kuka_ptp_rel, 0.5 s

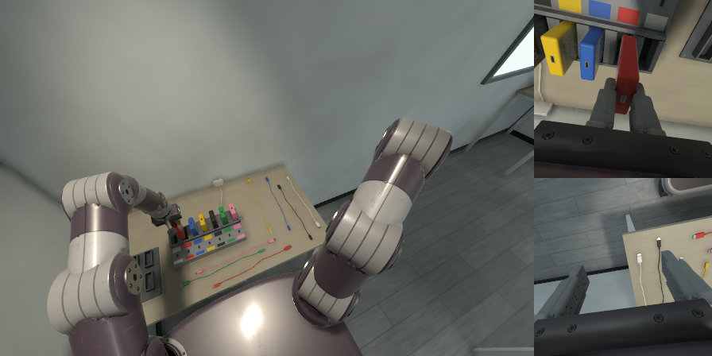R joints 60 16 32 100 0 32 -60, 239 -500 266, 0 0 -100, 0 100 0, 94. L joints -3 52 11 90 -3 14 6, 548 167 162, 23 0 -97, -1 100 0, 22. Torso joints 849. Base. Camera 15 -34 917, 61 -26 -75, -39 -92 0

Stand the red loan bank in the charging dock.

R: PTP_REL {A1 -0.01, A2 0.10, A3 -0.03, A4 -0.10, A5 0.00, A6 0.05, A7 0.01}
L: PTP_REL {A1 -0.48, A2 1.09, A3 0.07, A4 -1.25, A5 -0.51, A6 0.12, A7 0.96}
L: GRIP(0.0)
